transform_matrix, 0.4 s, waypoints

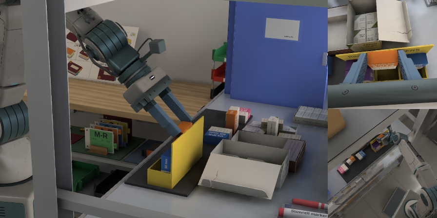R 563 -287 109, 70 -14 -70, -27 -96 -8, 51. Base. Camera 663 -1321 498, -12 94 -33, 99 13 2
matrix: 0.662 -0.274 0.698 0.563 -0.249 -0.958 -0.140 -0.287 0.707 -0.081 -0.702 0.109; gripper: 0.051
base: 0.000 0.000 0.000

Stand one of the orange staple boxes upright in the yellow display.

matrix: 0.661 -0.274 0.699 0.562 -0.250 -0.958 -0.140 -0.292 0.708 -0.082 -0.701 0.102; gripper: 0.047
